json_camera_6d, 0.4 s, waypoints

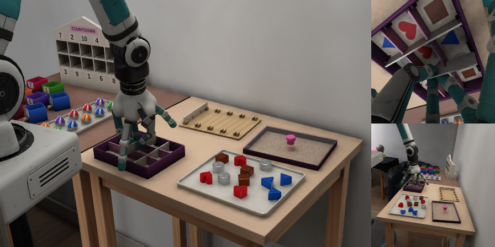R -116 45 1276, 2 83 56, -83 -30 47, 2, tips 0 -8 147, 102 -33 138, 7 7 147, -6 6 149, -102 -33 138. Camera 613, -4 -91 -42
{"arm": {"position": [-0.116, 0.045, 1.276], "rotation": [-0.554, 0.476, -0.683, -0.832, -0.299, 0.467], "gripper": 0.002, "thumb": [0.000, -0.008, 0.147], "index": [0.102, -0.033, 0.138], "middle": [0.007, 0.007, 0.147], "ring": [-0.006, 0.006, 0.149], "little": [-0.102, -0.033, 0.138]}}

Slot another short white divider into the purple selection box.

{"arm": {"position": [-0.115, 0.055, 1.280], "rotation": [-0.594, 0.464, -0.657, -0.804, -0.316, 0.504], "gripper": 0.000, "thumb": [0.000, -0.004, 0.145], "index": [0.102, -0.033, 0.138], "middle": [0.003, 0.004, 0.145], "ring": [-0.001, 0.002, 0.145], "little": [-0.102, -0.033, 0.138]}}
